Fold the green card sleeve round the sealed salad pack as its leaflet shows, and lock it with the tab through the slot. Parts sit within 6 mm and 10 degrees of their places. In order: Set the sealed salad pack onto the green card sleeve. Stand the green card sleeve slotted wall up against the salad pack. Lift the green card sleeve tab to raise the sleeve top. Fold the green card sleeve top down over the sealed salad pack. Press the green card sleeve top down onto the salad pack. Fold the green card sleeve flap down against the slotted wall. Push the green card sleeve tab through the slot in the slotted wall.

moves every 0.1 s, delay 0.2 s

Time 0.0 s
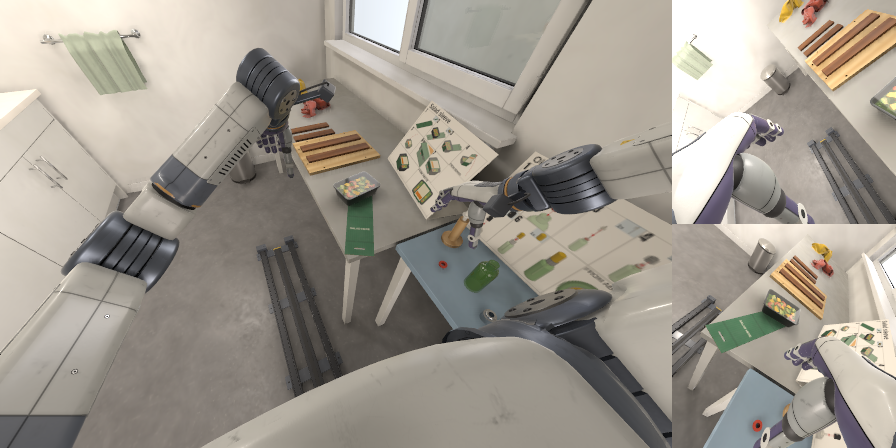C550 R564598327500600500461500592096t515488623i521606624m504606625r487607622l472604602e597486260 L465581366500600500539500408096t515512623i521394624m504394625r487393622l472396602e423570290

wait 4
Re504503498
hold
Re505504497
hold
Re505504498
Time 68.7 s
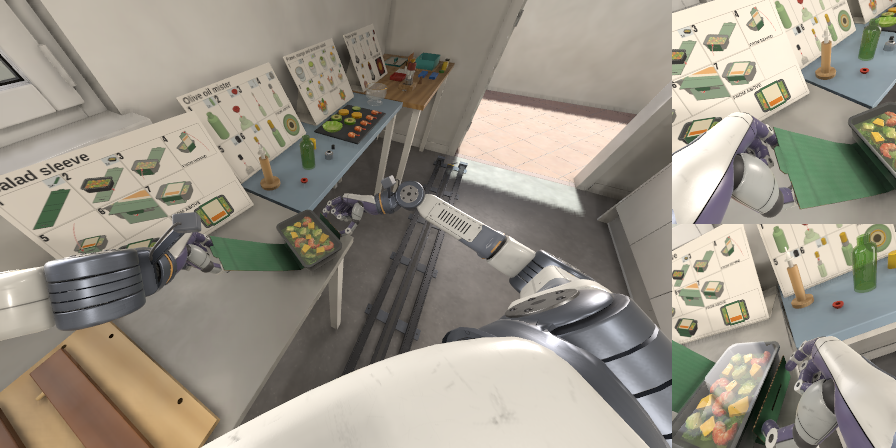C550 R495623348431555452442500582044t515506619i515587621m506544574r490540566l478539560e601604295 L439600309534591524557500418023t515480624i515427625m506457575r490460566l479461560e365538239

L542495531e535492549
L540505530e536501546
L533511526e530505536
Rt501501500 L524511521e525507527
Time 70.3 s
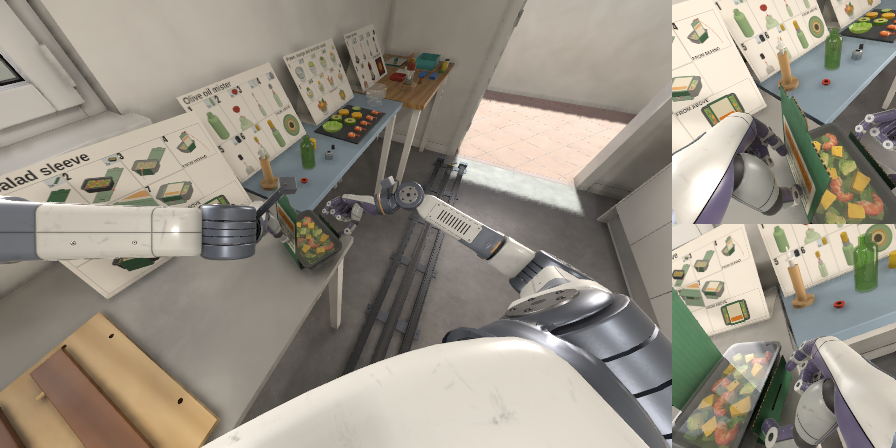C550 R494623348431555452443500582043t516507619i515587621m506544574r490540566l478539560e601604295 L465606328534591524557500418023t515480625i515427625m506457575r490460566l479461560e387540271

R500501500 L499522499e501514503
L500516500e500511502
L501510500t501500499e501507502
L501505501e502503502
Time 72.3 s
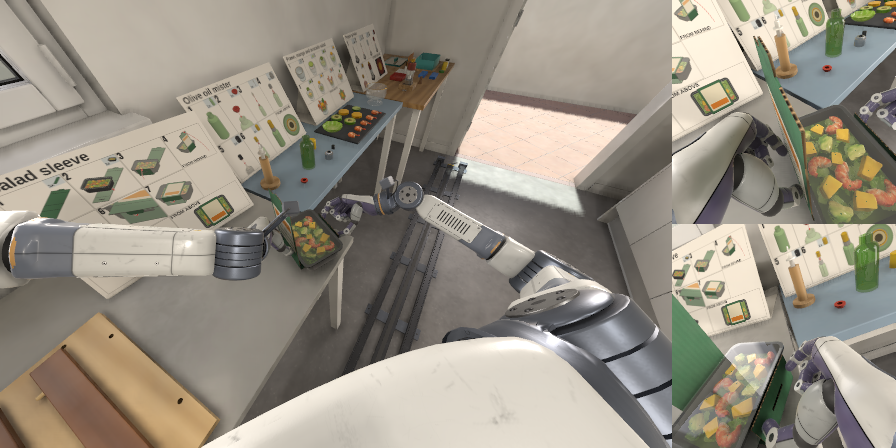C550 R494622348431555452442500582043t515507619i515587621m506544574r490540566l478539560e601604295 L465615328534591524557500418024t515481624i515427625m506457575r490460566l479461560e387545272

R499501499t500499500 L512474514502505501500
R499502499t501499501 L517486519504509503500t501499500
R499503500t501499501 L520498522506515504500
R500505500i501499499 L521506523507521506500t499499500
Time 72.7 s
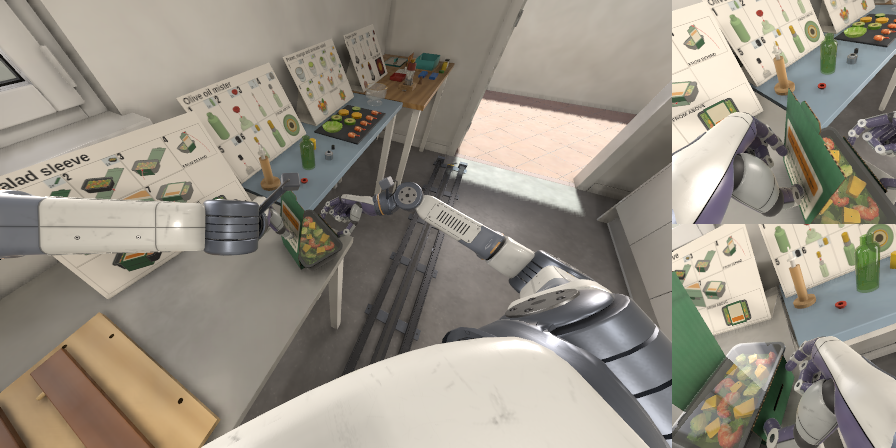C550 R494622347431555452443500582043t514508618i515587621m506544574r490540566l478539560e601604295 L467602331535591524555501416024t516481624i515427625m506457575r490460566l479461560e389537272

R500505500 L518511521508525507500e506507506
R500505500 L515513517509527508500t499500500i500499501e503503503
R500504500 L513513514508528510500
R499504500i499501501 L511512511507528512500
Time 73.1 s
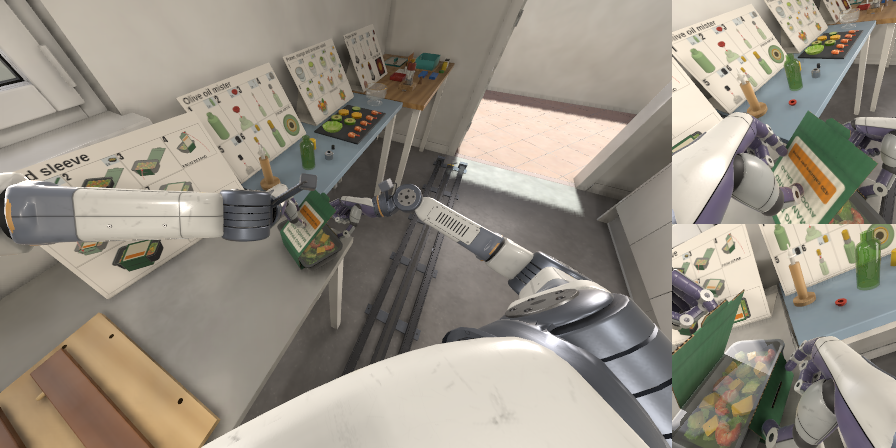C550 R494624347431555452442500582043t515507619i515586620m506544574r490540566l478539560e601605294 L475603340534591523531513406023t516480624i515427625m506457575r490460566l479461560e393538275

L511511509506528513500e510492505
Rt501500500 L511511507505527514500
R500500500 L514511507502525515500e520484509
L516511508497523516500e532480513
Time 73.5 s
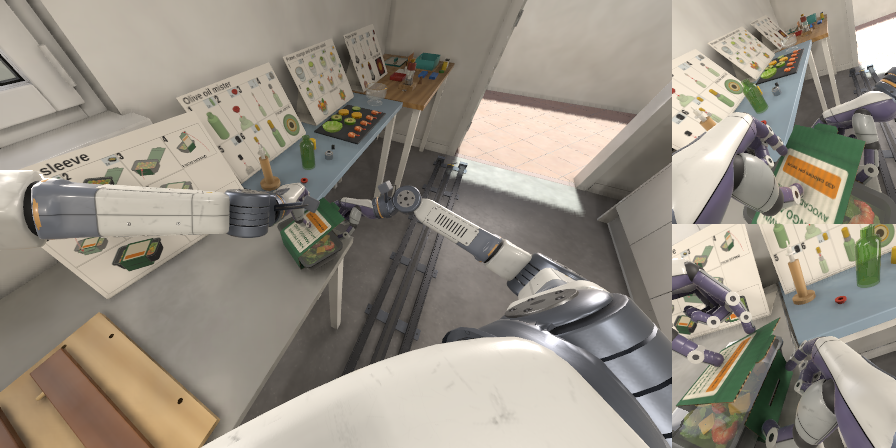C550 R494625347431555452442500582044t515507619i515587621m506544574r490540566l478539560e600605294 L480608345527594520490524403024t515480624i515426626m506457575r490460566l479461560e395537277

L516510508493518516500e540476514
L513509507492511514500t499500500e541478512
L509508505493506511500e531488509
L504506503494502507500e518498506
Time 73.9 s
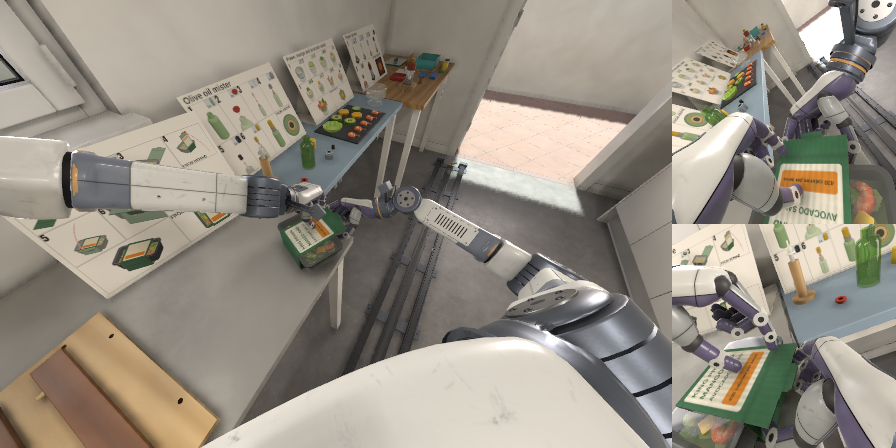C550 R494626347431555452442500582044t515507619i515587621m506544574r490540566l478539560e600605294 L485613347512599511456515412024t515480624i515426626m506457575r490460566l479461560e407529282

L501505501495500504500
Rt501499500
Lt501499500
hold
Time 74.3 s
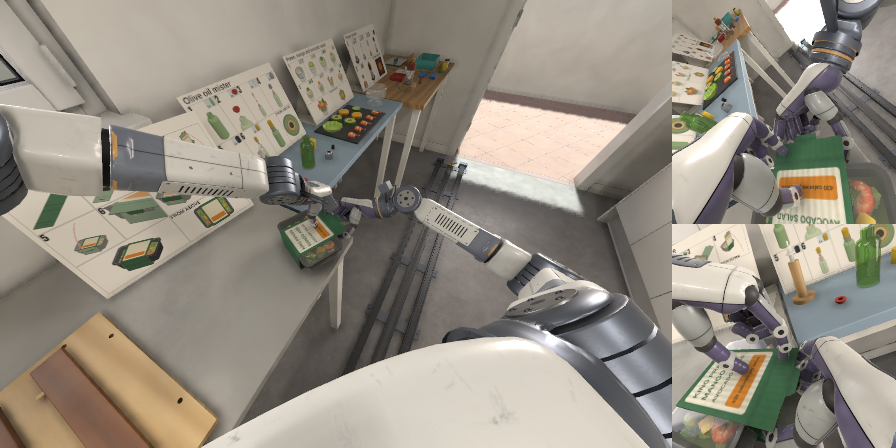C550 R494625347431555452442500582044t515507619i515587621m506544574r490540566l478539560e600605294 L487615349501600502450502413025t514481624i515426626m506457575r490460566l479461560e416526284

Li500501499
R501500501t501497503i501504504 Lt502498500
R508501506501500497500t499488505i501511505 L499504500e496506501
R517502512504500494500t496489504i501511503 L499504500500500500500e493509501
R525500518506500491500t502493502 L499504500499500500500e492511501
R529496521507500490500t502499500i500501500 L499504500t502499500e493511501
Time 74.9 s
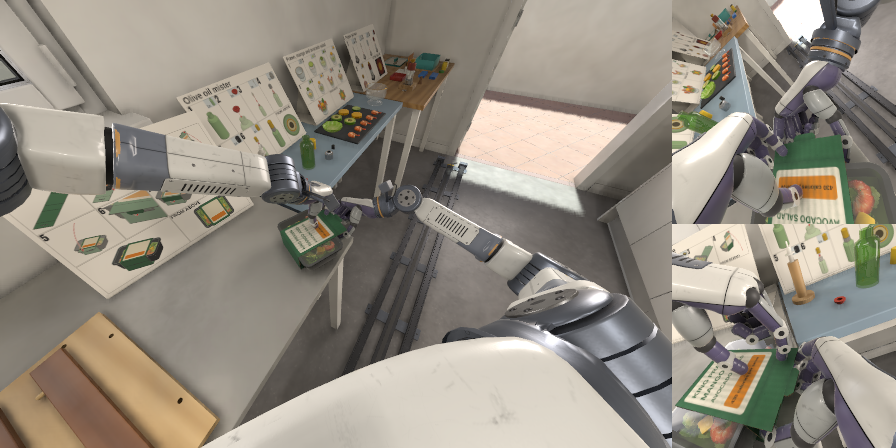C550 R495625348432556452442500582052t515502623i515594625m506544574r490540566l478539560e601605294 L487615349500600501450501413024t514481624i515427625m506457575r490460566l479461560e417526285

R526492519508500489500t502500500i500499500
R520491515507500490500
R511494508504500494500
hold
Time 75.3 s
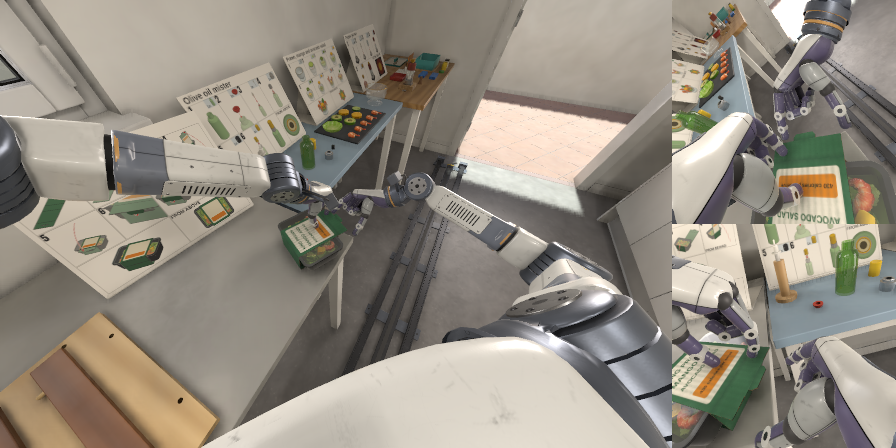C550 R505624356440568458443500582061t516495624i515599625m506544574r490540566l478539560e605598297 L487615349500600500450500413023t515480624i515427625m506457575r490460566l479461560e414529285

hold
R500500501 Lt501500500
hold
Rt505503501i500503499m500500501
Rt530520501i502510497m499499515r500499504l501500501
Rt554548489i506529486m498529545r498509534l500500514 Lt501500501
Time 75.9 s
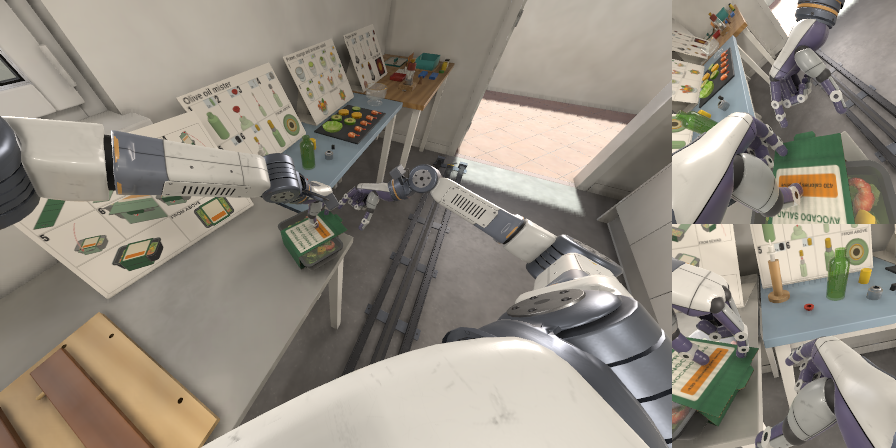C550 R508623358444573461443500582061t515495624i515598625m506544574r490540566l478539560e606595298 L487615349500600500450500413023t515480624i515427625m506457575r490460566l479461560e414529285

Rt551573469i509537478m498582543r494551553l492523540
Rt518582454i509532476m499601513r493595531l481564536
Rt486564460m500575485r494588500l480580508
Ri502506494r499549482l488558486 Lt501501500
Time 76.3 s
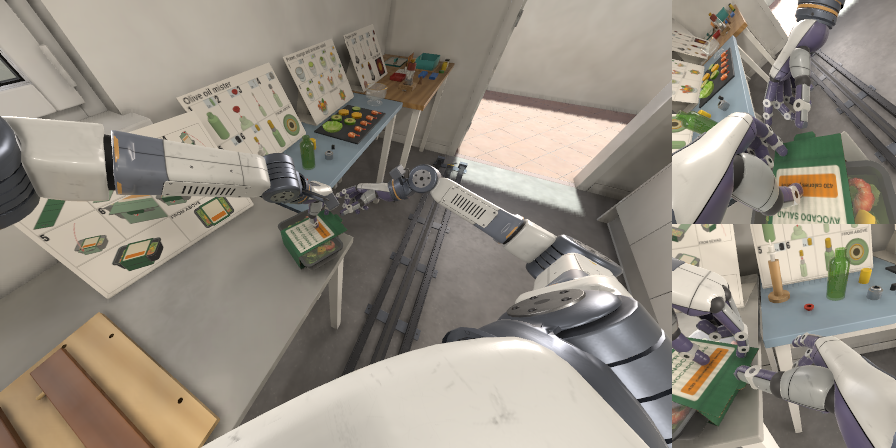C550 R508623358444573461443500582046t576554606i523632608m504597627r486568616l476548591e606595298 L487615349500600500450500413023t515479625i515427625m506457575r490460566l479461560e414529285

Rt490511493i499498503m500506495l497522487
Rt497495504i494479519m500480512r501495503l500503497
Rt495480512i490447530m500433515r502456516l502483511
Rt484466512i493420523m501405483r505414497l511440511
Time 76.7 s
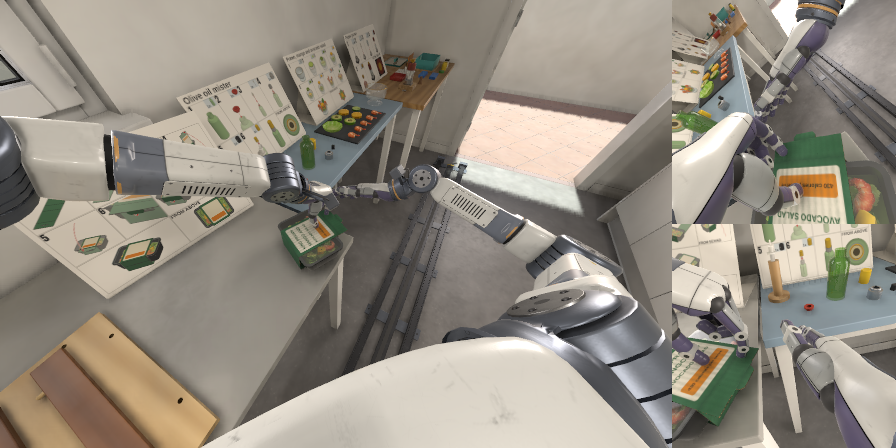C550 R508623358444573461443500582027t559602576i525641600m504647609r483638604l459620589e606595298 L487615349500600500450500413023t515480624i515427625m506457575r490460566l479461560e414529285

Rt473457502i498429508m502424457r506416460l517424481 Lt501501500
Rt471462493i501459497m502465458r505452447l514444459
Rt481476495r502488465 L499504499
Rt489489496i500495499m500498493
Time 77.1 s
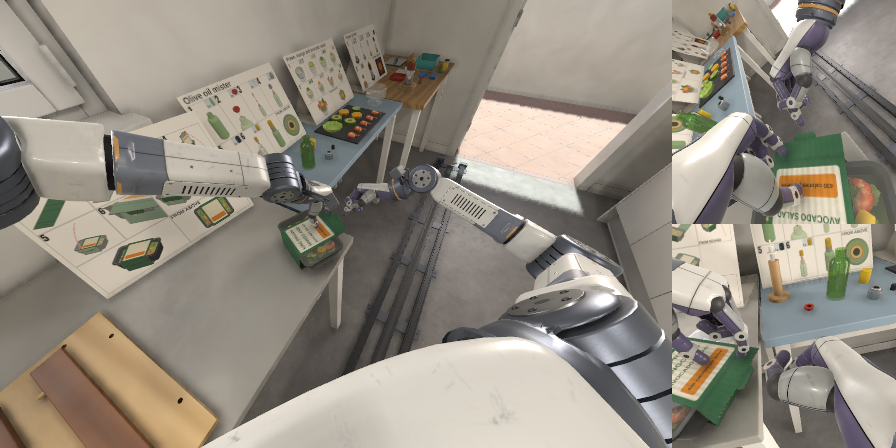C550 R508623358444573461443500582000t537563587i517557627m505546589r489544588l472546587e606595298 L487615349500600500450500413023t515480624i515427625m506457575r490460566l479461560e414529285

Rt496496498m500500495l501500495
R500500500498503498500t498498498r500500499 L499504500499500501500
R499500499494508495500 L500505500497500502500e500509503
R499499499490514492500m500500499 L500506501495499503500e501512504
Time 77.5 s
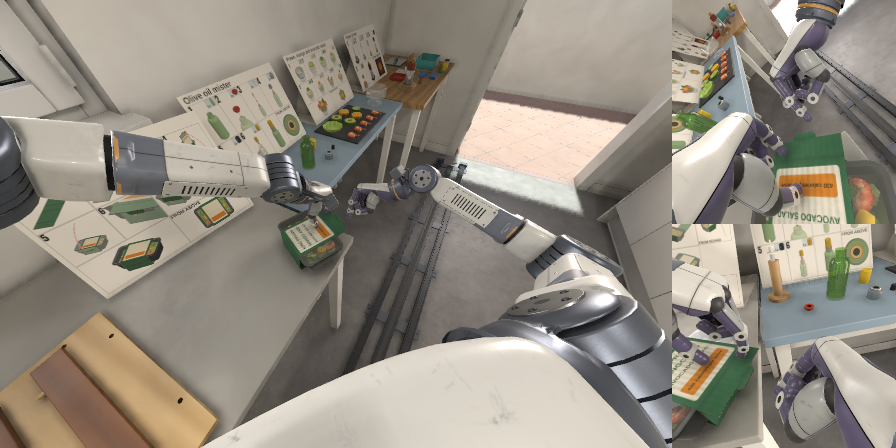C550 R508623358444573461443500582000t522545581i518549625m506543576r490540567l478539560e606595297 L487615349500600500450500413023t515480624i515427625m506457575r490460566l479461560e414529285

R499498499486518490500 L500506501493499503500t500502501e503513505
R499498499484520489500 L500507502493499504500i500499501e506513506
R499498499484522488500 L500507502492500505500e505514505
R499498499484522488500 L500508501492499505500e507515506
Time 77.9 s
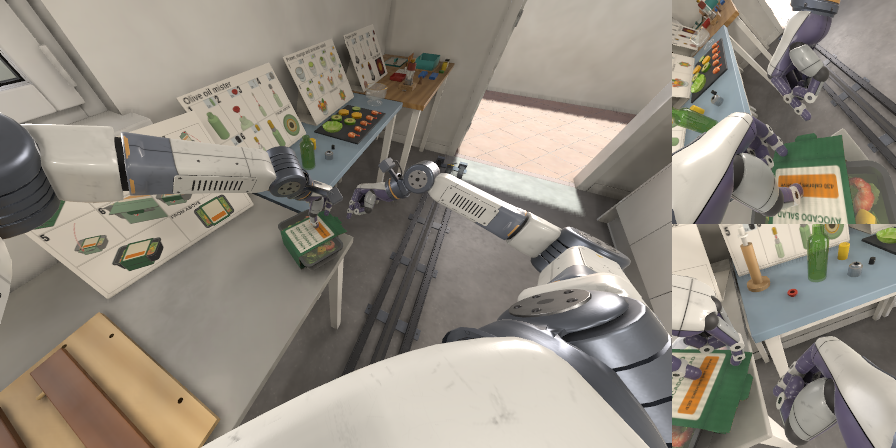C550 R508622357444573460461519590000t522545580i518548625m506544574r490540566l478539559e607591299 L487616349496600493450492414023t515480625i515427625m506457575r490460566l479461560e415532286

R499498499483522488500 L499508501491498504500e508515506
R499498498483522488500 L499508501491497504500e510514506
R498498498483522488500 L498508501492496505500t501499499e509514505
R498498498483522488500 L499508501493496505500e508514504
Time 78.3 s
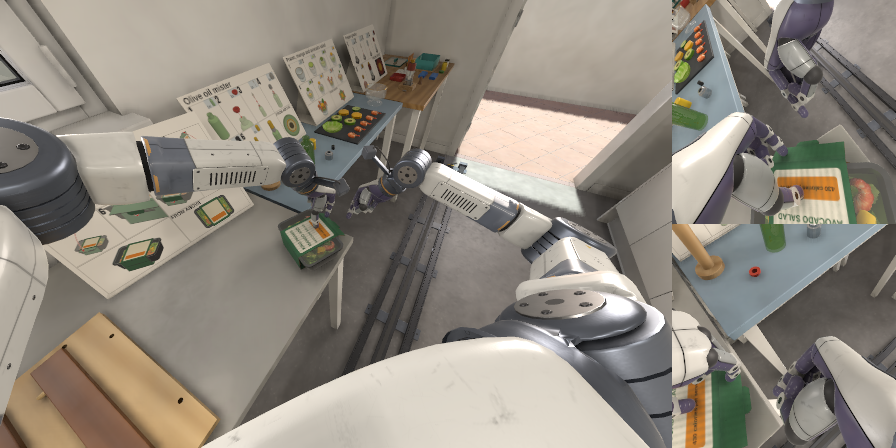C550 R508622356444573461495544590000t522545580i518548625m506544574r490540566l478539559e604590304 L488617350490598482452479414025t515482625i515426626m506457575r490460566l479461560e418537289

R498498499483522488500 L498507500493496504500i499500500e508513504
R499498499483522488500 L498506500495497502500t501497500e505510503
R499498498483521488500 Lt502497500e502506502
R498498497484520489500 Lt502496500i500500499
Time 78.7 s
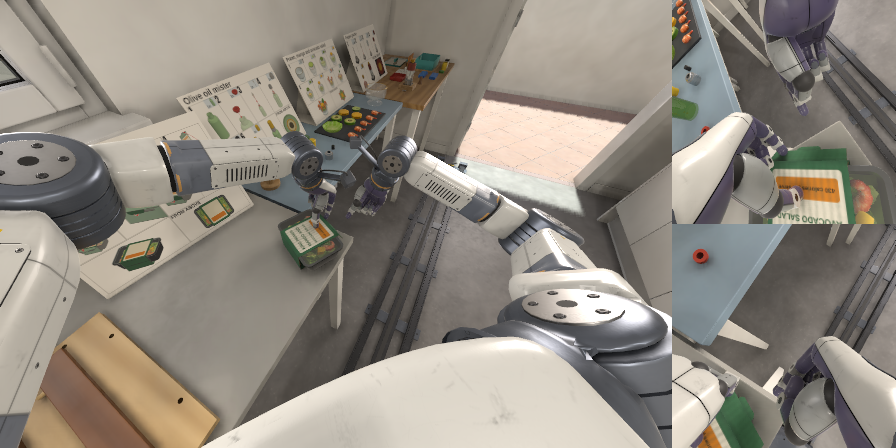C550 R507621355444573461529562573000t522545580i518548625m506544574r490540566l478539559e596591311 L487618350486595472458469415026t514482624i515426626m506457575r490460566l479461560e422542290

R496500497486518490500e481495516
R495502497489513492500e488491513 Lt503495500i500501499
R494505496493508495500e493492509 Lt501495500i500505500m500500499
R493507495e496496504 Lt502492499i501509499m500500497r500500498l500499498
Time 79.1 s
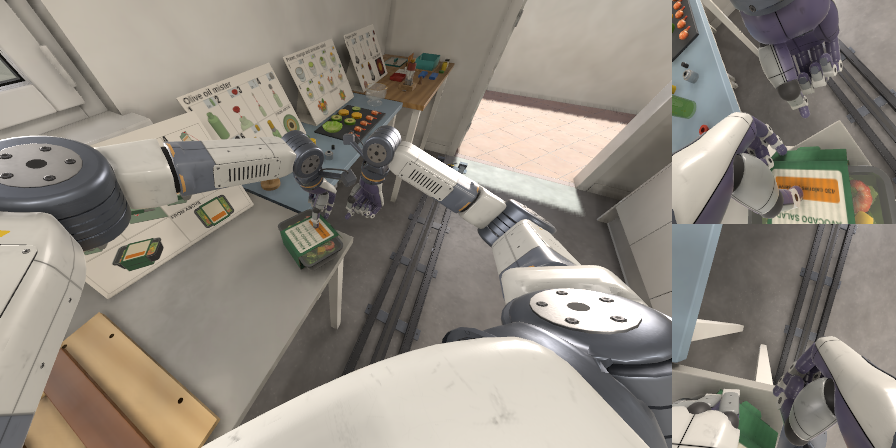C550 R506620354444573461555568548000t522545580i518548625m506544574r490540566l478539559e588591317 L487618350486595471458468415027t514482624i515425625m506457575r490460566l479461560e423543291

R492509494499501500500e498498502 Lr500500497l500500498
R491509494499500501500e498500501 Lm500500497l500500497
R491509494 Lt501493499m500500497r500500497l500500498
R492508495 Lm500500497l500499498
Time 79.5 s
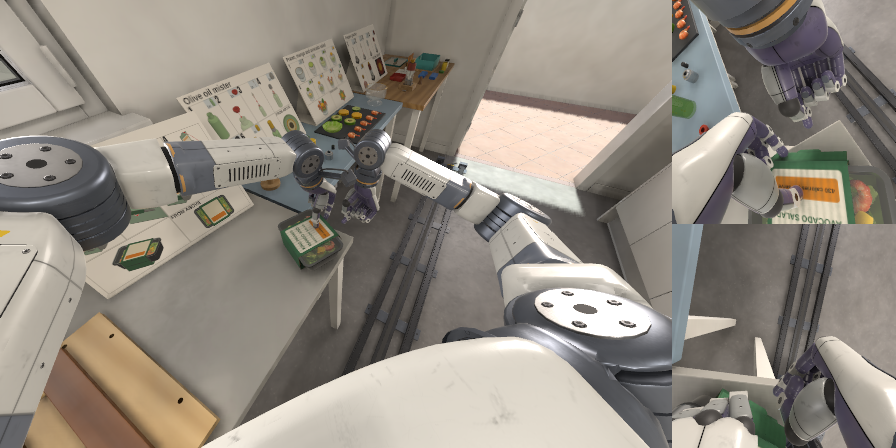C550 R503623352444573461559569542000t522545580i518548625m506544574r490540566l478539559e586589320 L487618350486595471458468415024t514482624i516429625m506457572r490460564l479461558e423543291

R493507496 Lm500500497r500499497l500499498
R495505497 Lm500500497l500499498
Li500503500r500499498l500499498
Lt501494500i500502500m500499498r499499498
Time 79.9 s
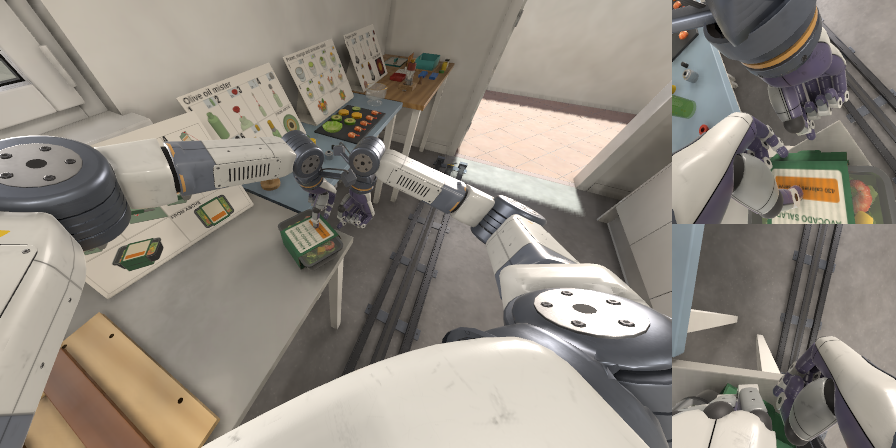C550 R500626350443572460559569542000t522545580i518548625m506544574r490540566l478539559e584590320 L487618350486595471458467415024t514482624i516429625m506456568r490459561l478460555e423543291

Lt501495500m500499499
Lt501496500i500501500m500500501r499500500
Lt502497500i500499500m500501502r500501502l501501501
Lm500501503r500501503l501501502
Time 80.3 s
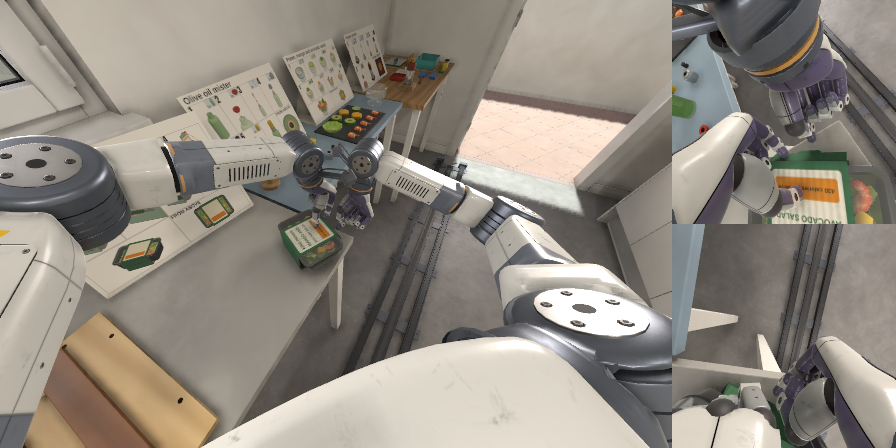C550 R500626350443572460559569542000t522545580i518548625m506544574r490540566l478539559e584590320 L487618350486595471458468415024t514482624i516430625m506456566r490458559l478459553e423543291

Lt501498500m500500503l501501502
R500501501 Li499499500m500500503r500500502l500500502
Lr500500502l500500502
hold
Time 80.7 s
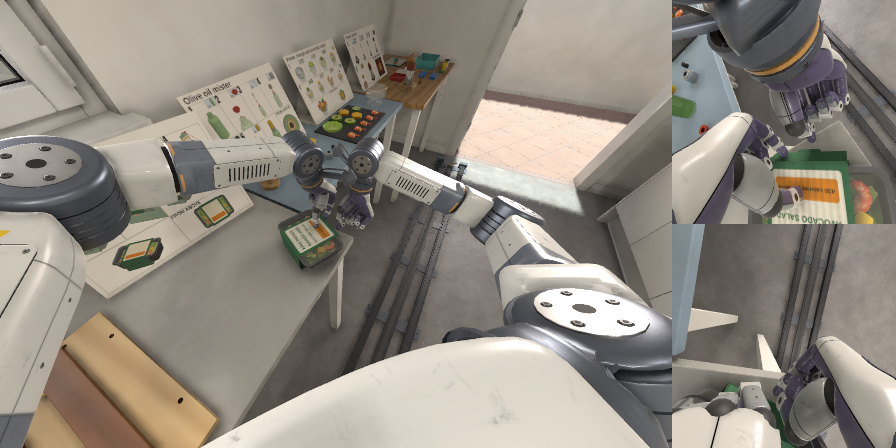C550 R500626350443572460559569542000t522545580i518548625m506544574r490540566l478539559e584590320 L487618350486595471458468415025t514482624i516428625m506456569r490459561l479460556e423543291

Lt501496500i500502500
Li501503500m500500499r500500499l501500499
L498504499500499501500t502495500m500500498r500500498l501500498
L498504499500497501500
L497504500500494500500t502497500i500501500e496507500
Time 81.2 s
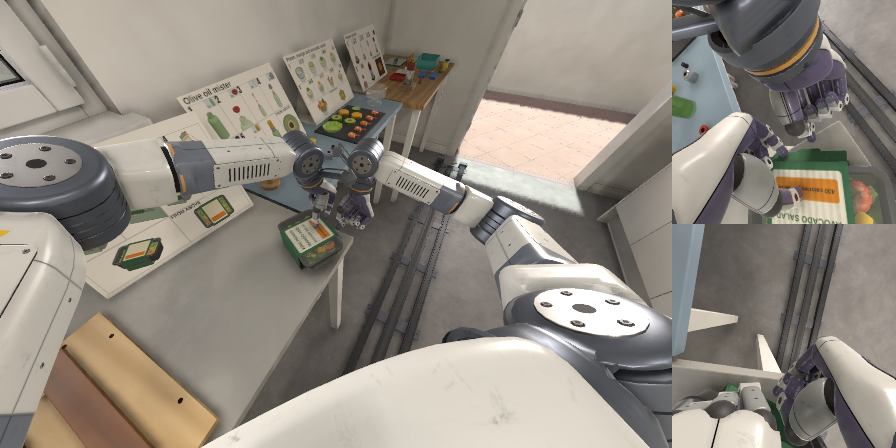C550 R500626350443572460559569542000t522545580i518548625m506544574r490540566l478539559e584590320 L487618350486595471458468415025t514482625i515428625m506457571r490459563l479460557e423543291

L496504500500492500500e494507499
L496504500500493500500t502498500i499500500m500500501r500500501l500500501e494508499
L497504500501495500500m500500502
Lt502499500i500499500r500500502l500500502
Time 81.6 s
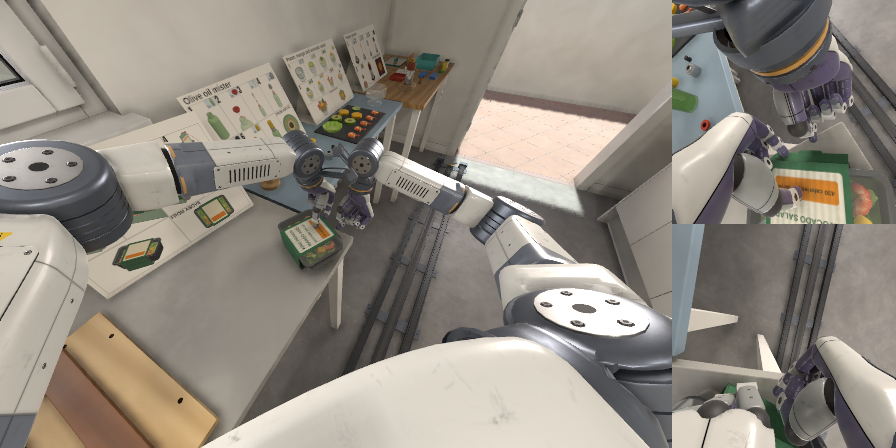C550 R500626350443572460559569542000t522545580i518548625m506544574r490540566l478539559e584590320 L487618350488594469463467413025t513482625i516428625m506457569r490459561l479460555e423545291

Li500499500m500500502
Lr500500502
Lt502496500i499502500r500500501
Lt502495499i500504499m500500499r500500499l500500499
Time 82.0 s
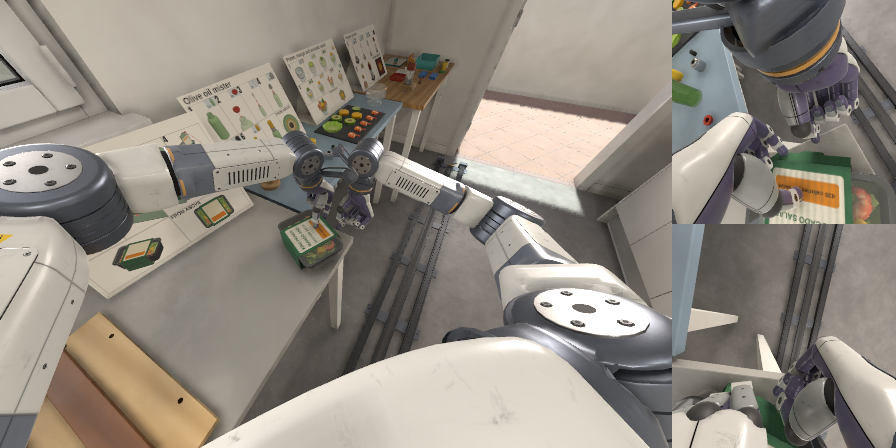C550 R500627350443572460559569542000t522545580i518548625m506544574r490540566l478539559e584590320 L487618350489595470467468411026t513483625i516427625m506457571r490459563l478460557e422545291

L499504499500501501500t502493499i500505499m500500497r500500497l500500498
L499504498500504501500t502494499e497508500
L500504498500507500500t502491499i500506499m500500497r500500497l501499498e497512501
L500504498500507500500m500500497l501499498e494513499
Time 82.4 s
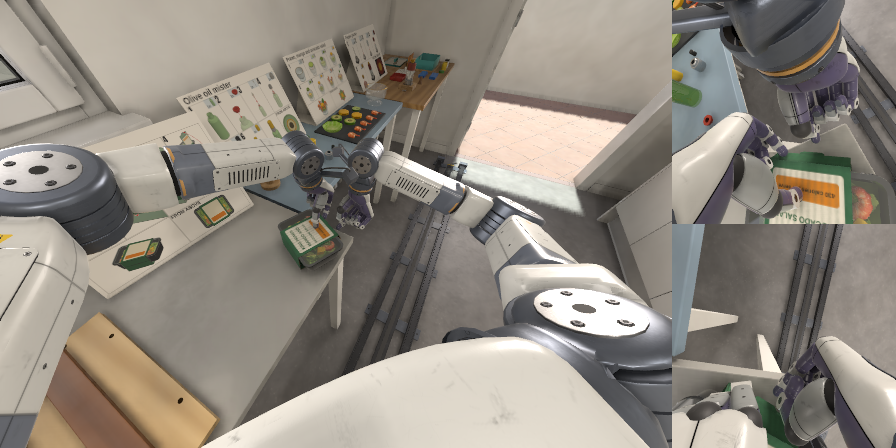C550 R500626350443572460559569542000t522545580i518548625m506544574r490540566l478539559e584590320 L487618350488595470466467412026t513483624i515428625m506457570r490459563l478460557e422545291

L500504499500505500500r500499498l501499498
Lt502493500m500499498r500499498
Lt501495500i500502500l500500499
Lt501496500i500501500m500500501r500500501l500501500
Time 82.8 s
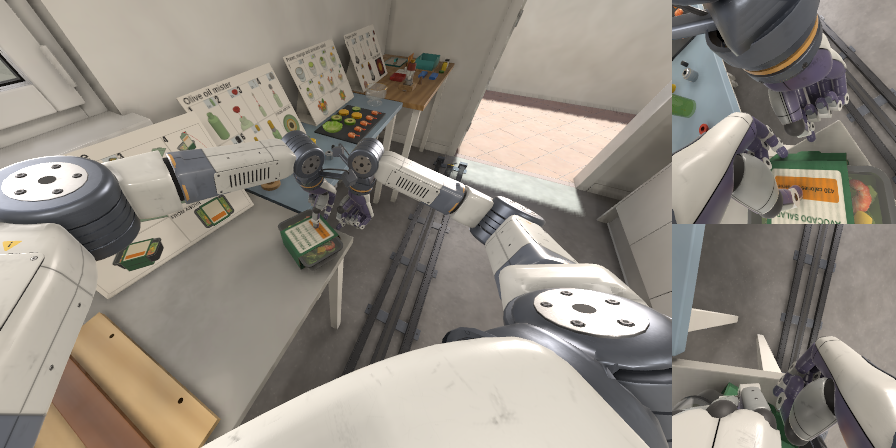C550 R500627350443572460559569542000t522545580i518548625m506544574r490540566l478539559e584590320 L487618350486594470458467415023t514482624i515430625m506457567r490459560l479459554e422549291

Lm500500502l500501502
Li501500500m500500503r500500503
Lt501497499m500500503l500500502
R498501499 L499505499501503500500t501497500i500499500r500501502l501500502e497508500
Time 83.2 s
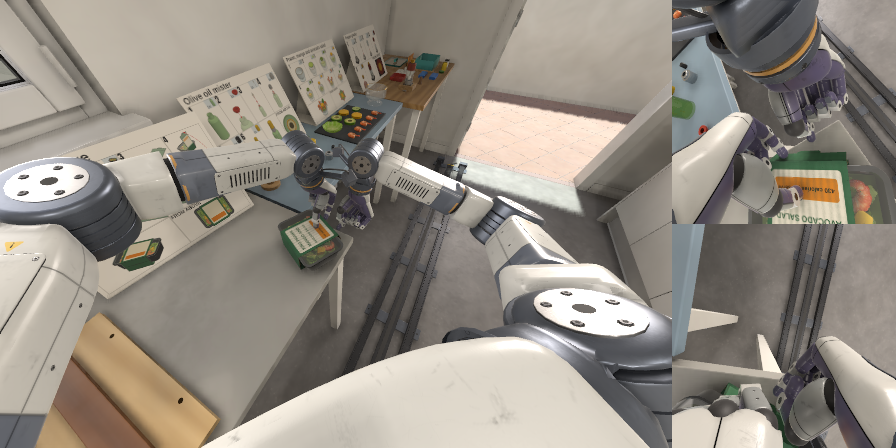C550 R500627350443572460559569542000t522545580i518548625m506544574r490540566l478539559e584591320 L488618350485594470458467416024t514482624i515430625m506456567r490459560l479460554e422549291

R494501497 L500506498501508500500m500500502r500501502e496515500
R492502495 L500506498500508500500i499500500m500500502e497515500
R492503495 Lt501494500i500503500m500500501e498510500
R494504496i500498499 Li500502500m500500499r500500499
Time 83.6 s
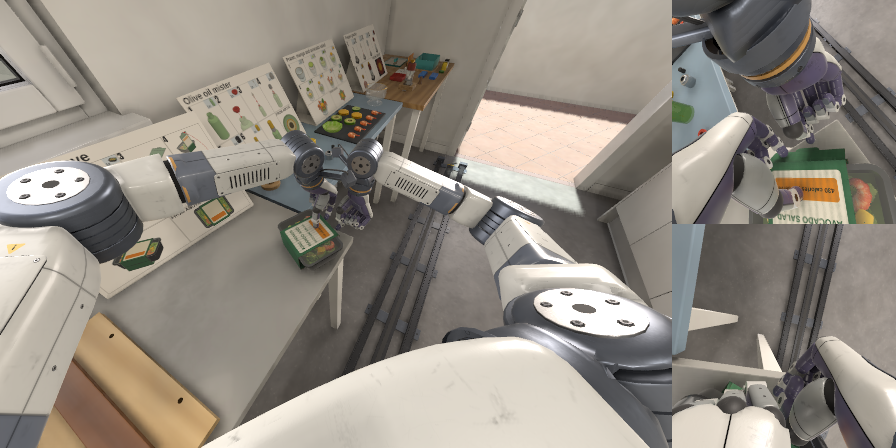C550 R499627349443572460559569542000t522545580i518548625m506544574r490540566l478539559e583591320 L488618350484595472453468418025t514483624i515428625m506456570r490459562l479460557e421551291

R494504496 Lt501497500i500497501m500500502r500500502l500500502
R495503497i499500500 L498505499501500500500m500501503
Ri499501501 Lt502496500i500497500
R499501500 Lt502495500m500500502r500500502l500501501
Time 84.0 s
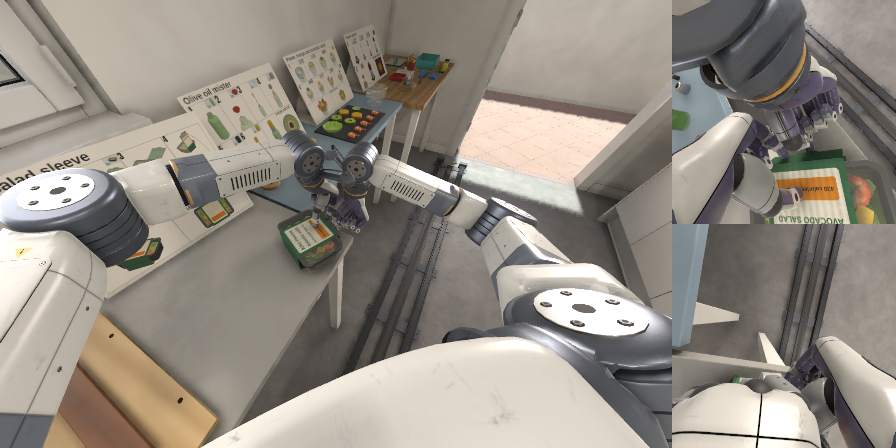C550 R497628347443572460559569542000t522545580i517548624m506544574r490540566l478539559e582592320 L488618349483594472451467420025t514483625i515429625m506456571r490460563l479460557e421553291

Ri500497499
L500500500500500500500t502494499
hold
Ri500498499 Lt503494499
